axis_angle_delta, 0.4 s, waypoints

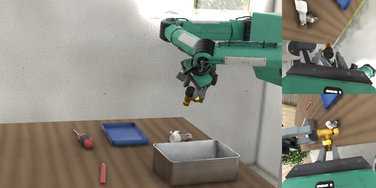R 573 153 143, 46 58 -68, -19 -68 -71, 20. L 630 170 179, -17 -62 -76, 24 -78 58, 48. Camera 1487 1618 558, -40 -88 -24, -91 40 6

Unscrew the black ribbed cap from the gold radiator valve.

right position: 0.0 0.0 0.1; rotation: 0.16 -0.99 0.02 0.2; gripper: 0.0
left position: 0.0 -0.1 -0.1; rotation: -0.17 -0.62 -0.77 50.4
